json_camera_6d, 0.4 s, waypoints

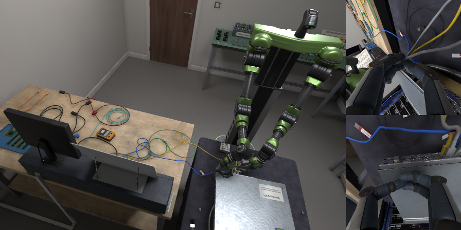R 327 398 1305, -12 86 49, 98 18 -9, 0, tips 0 -2 126, 12 1 126, -12 2 129. L 445 360 1356, -87 38 33, 47 84 26, 0, tips 0 6 145, 12 -5 146, -12 -5 146. Base. Camera 2107, 8 -70 -70
{"right": {"position": [0.327, 0.398, 1.305], "rotation": [0.166, -0.474, 0.865, 0.979, 0.184, -0.087], "gripper": 0.000, "thumb": [0.000, -0.002, 0.126], "index": [0.012, 0.001, 0.126], "middle": [-0.012, 0.002, 0.129]}, "left": {"position": [0.445, 0.360, 1.356], "rotation": [0.178, -0.383, 0.907, 0.468, 0.843, 0.265], "gripper": 0.000, "thumb": [0.000, 0.006, 0.145], "index": [0.012, -0.005, 0.146], "middle": [-0.012, -0.005, 0.146]}, "base": [0.000, 0.000, 0.000]}

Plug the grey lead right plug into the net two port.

{"right": {"position": [0.326, 0.402, 1.312], "rotation": [0.166, -0.475, 0.864, 0.979, 0.184, -0.087], "gripper": 0.000, "thumb": [0.000, 0.003, 0.123], "index": [0.012, -0.002, 0.127], "middle": [-0.012, -0.002, 0.126]}, "left": {"position": [0.444, 0.364, 1.359], "rotation": [0.160, -0.314, 0.936, 0.445, 0.869, 0.216], "gripper": 0.000, "thumb": [0.000, -0.015, 0.133], "index": [0.012, 0.012, 0.138], "middle": [-0.012, 0.013, 0.138]}, "base": [0.000, 0.000, 0.000]}
